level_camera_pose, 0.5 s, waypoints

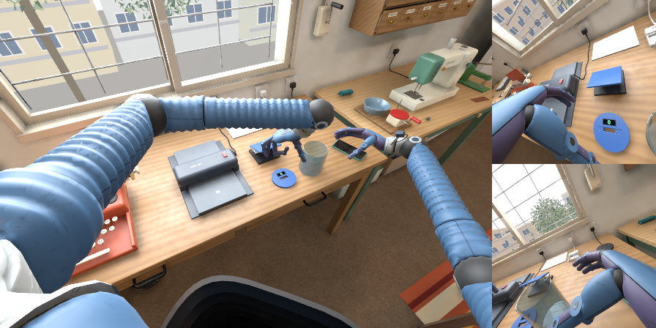R 395 634 701, -94 33 -9, -10 -1 99, 116, tips 15 -27 139, 23 111 142, 6 111 142, -11 112 137. L 145 611 614, 10 99 0, 92 -10 -37, 116, tips 15 27 139, 24 -111 142, 6 -111 142, -9 -31 71. Camera 761, 0 73 68, 100 0 0
R599659425406533491490499599116t500500500i500500500m500500500r500500500 L536653403510599500592490463116t500500500i500500500m500500500r500500500

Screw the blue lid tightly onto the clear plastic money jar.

R594667425409537480478500598116 L540669405500600500595500468116i499500500
